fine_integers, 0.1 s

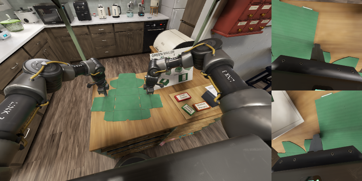R 605 -215 855, 21 -3 -98, -97 13 -21, 0. L 652 135 852, 0 0 -100, 99 -13 0, 0. Base. Head -11 49. Camera 150 -17 1449, 64 -13 -76, -20 -98 0
60540,-21467,85530,-19731,22501,-2357,0,65245,13480,85206,-23608,-20716,2,0,0,0,0,-1993,8494

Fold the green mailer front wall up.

59474,-19830,85459,-20051,22183,-2311,42,63209,15300,85160,-23311,-21076,19,0,-16,0,0,-1976,8490
